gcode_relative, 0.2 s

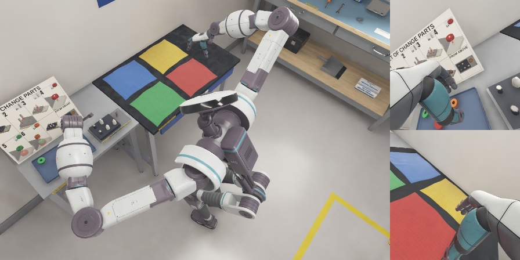R 543 -630 959, 0 0 -100, 100 0 0, 119, tips 21 -14 152, 30 130 154, 6 130 155. L 809 288 936, 2 1 -100, -99 11 -1, 56, tips 21 -20 153, 30 -96 155, 5 -96 154. Base. Camera -53 646 2158, 21 -50 -84, -87 -48 7

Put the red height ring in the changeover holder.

T2 G91 G1 X5.5 Y30.8 Z-2.0 A-0.3 B0.2 C-3.5 S56.7
